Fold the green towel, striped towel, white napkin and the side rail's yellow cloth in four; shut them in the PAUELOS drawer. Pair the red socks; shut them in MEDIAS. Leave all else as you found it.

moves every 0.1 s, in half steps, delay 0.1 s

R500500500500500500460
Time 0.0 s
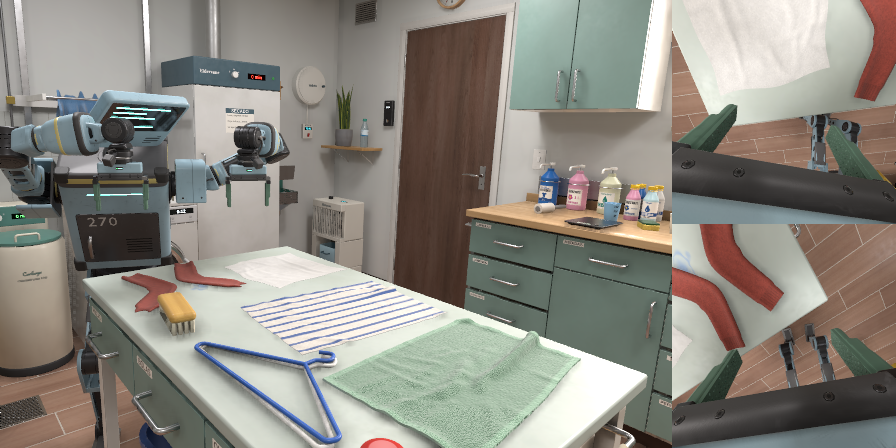C511 R352561584501600500405501469110e276520586 L431564635500600500405500470110e444520711

R490504502498500499460
R474510504498500499460
R452518504496500498460
R434524505492500498500
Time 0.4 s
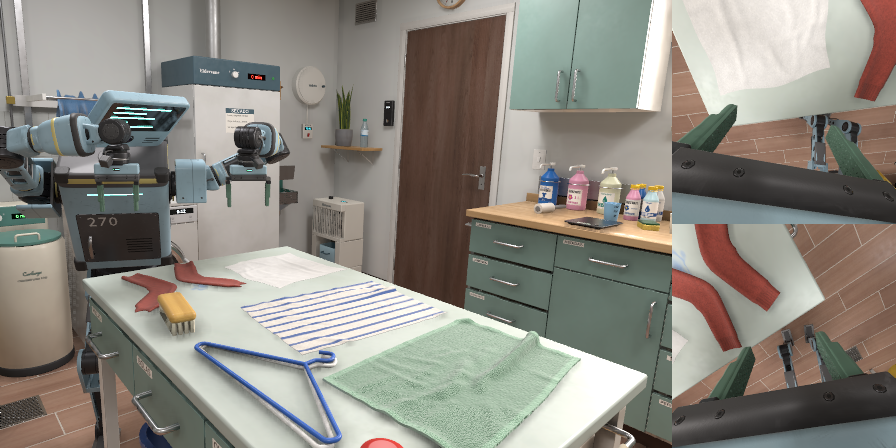C511 R348562585501600499405501469069e273520585 L431564635500600500405500470110e444520711

R424528507490500498500
R422530508492500498500
R422530508492500498500e420504492
R424528507492500498500
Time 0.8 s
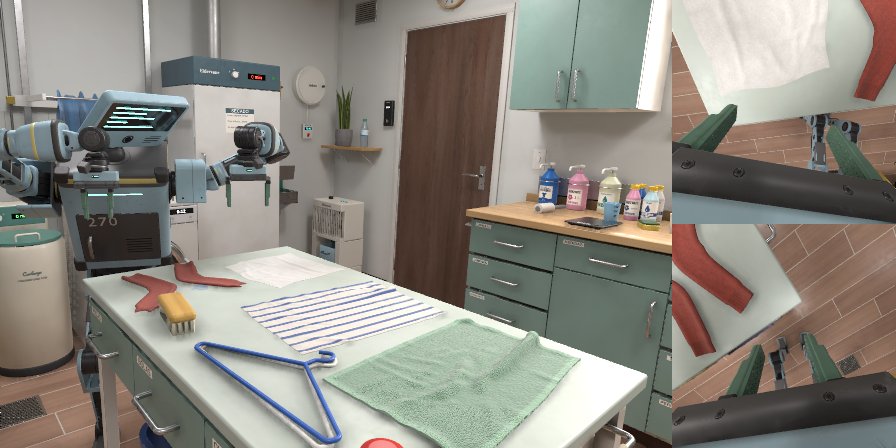C511 R329569587503600491405500469050e253522580 L431564635500600500405500470110e444521711

R424526507492500498500
R422530508492500498500
R431526506494500499500
R449518505496500498500
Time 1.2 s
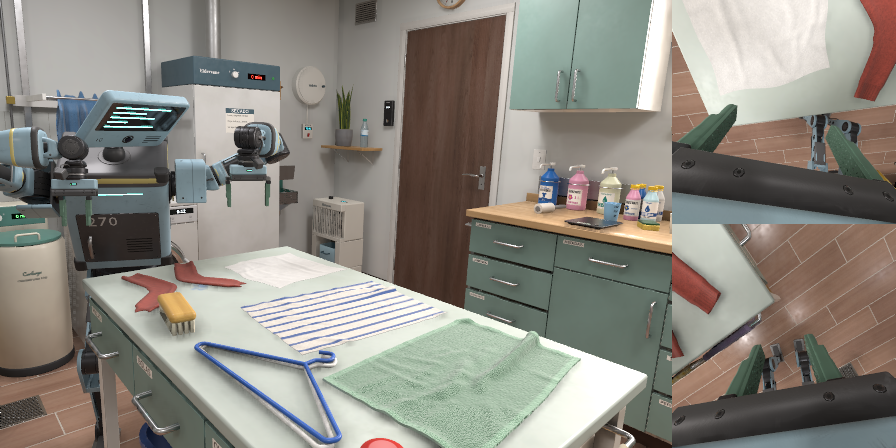C511 R315575588505599485405500469050e240524580 L431564635500600500405500470110e444521711

R472510504498500499500
R490504502
hold
R500500500
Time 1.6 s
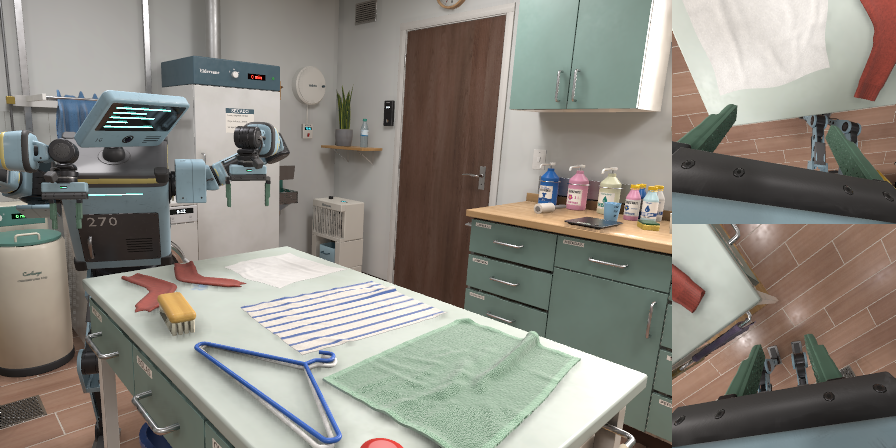C511 R310576589506599484405500469050e232526581 L431564635500600500405500470110e444520711

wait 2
L502500501
L503502503499496502500
L505506504498494504500
L506508505496494505500
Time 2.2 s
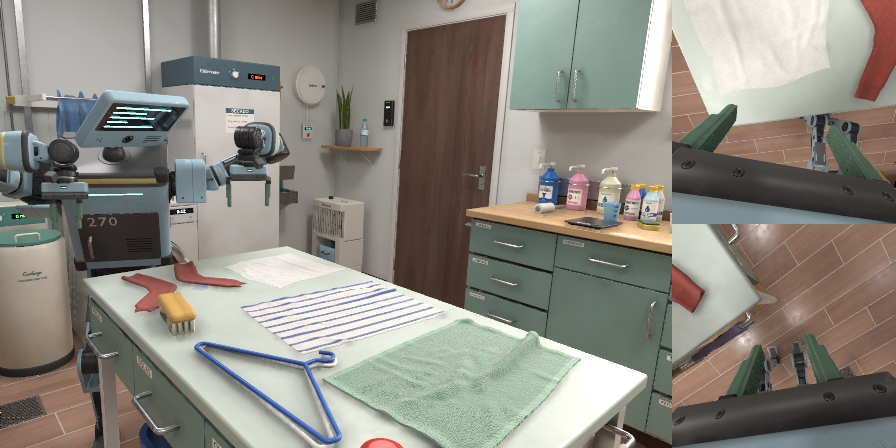C511 R310577589505599484405500469050e232526581 L431564636499600499405499469110e444521712

L506508505496492505500e504518515
Re500492504 L506510507497490507500e503518517
L506512507496488509500e506524516
L506516505493488510500e510534518
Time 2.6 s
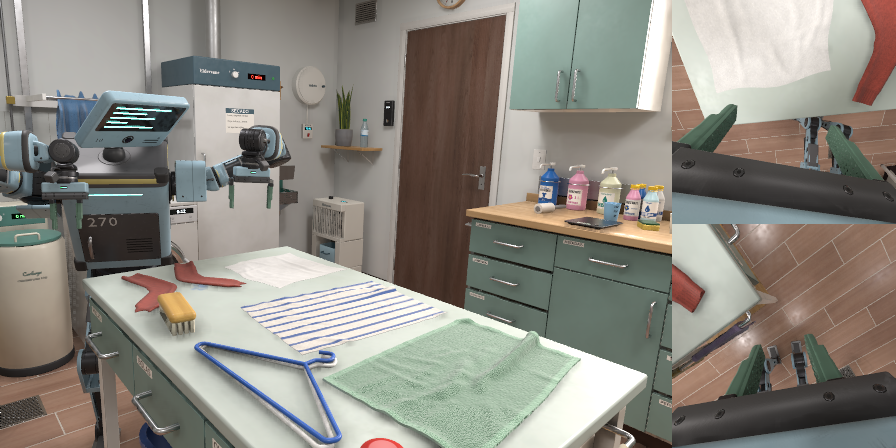C511 R310576589506599484405500469050e232525581 L433566637494600496408493462110e446527715

L505520504493488510500e510540516
L499522502495488511500e511544509
L496524498494486513500e511548509
L494526495493488515500e510548507
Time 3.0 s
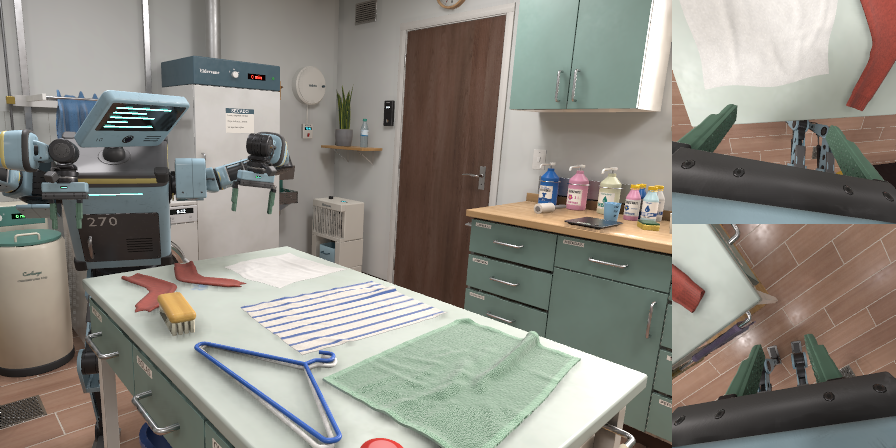C511 R310577589505599484405500469050e232525581 L433571638487599490413484454110e448537718

L489526491492490516500e511554501
L483526485494490517500e511556494
L476526480494492517500e512558484
L470526475495494515500
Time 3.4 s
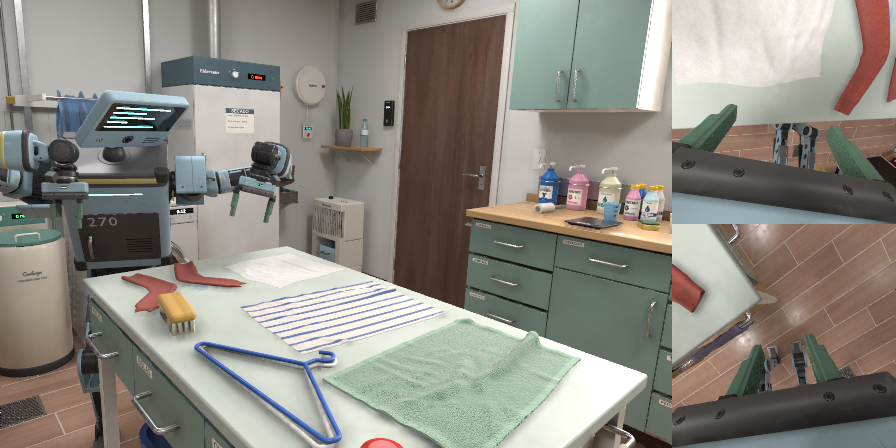C511 R310577589505599484405500469050e232525581 L431576636477596484419472448110e450545718

L461524469497496516500e512558468
L457520465497500516500e512560455
L450516460496502514500e509552451
L443510456497504512500e507540446
